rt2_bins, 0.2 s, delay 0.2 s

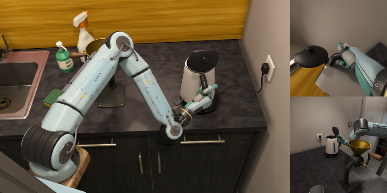R 713 -437 193, 95 17 27, 14 -98 12, 0, tips 54 100 78, 22 41 76, 5 39 68, -11 38 65, -30 52 76. Camera -168 -538 1062, 63 26 -73, 32 -95 -6

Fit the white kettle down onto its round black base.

0 128 126 122 128 128 128 255 128 128 128 128 128 128 128 128 128 128 128 128 128 128 128
